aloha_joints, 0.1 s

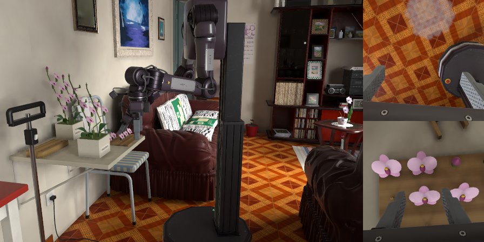R joints 4 25 -34 73 2 -44 53, 507 -253 68, 48 -14 -87, -27 -96 0, 52. L joints -5 -3 37 110 3 -104 -40, 342 439 253, 0 0 -100, 0 -100 0, 110. Torso joints 912. Base. Camera 246 1493 542, -6 -97 -23, -100 6 0
[-0.085, -0.050, 0.650, 1.919, 0.051, -1.821, -0.701, 1.00, 0.076, 0.429, -0.587, 1.273, 0.037, -0.770, 0.919, 0.47, 0.912, 0.000, 0.000, 0.000]

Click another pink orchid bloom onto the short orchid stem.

[-0.086, -0.051, 0.651, 1.921, 0.051, -1.822, -0.702, 1.00, 0.102, 0.405, -0.597, 1.197, 0.044, -0.726, 0.912, 0.47, 0.912, 0.000, 0.000, 0.000]
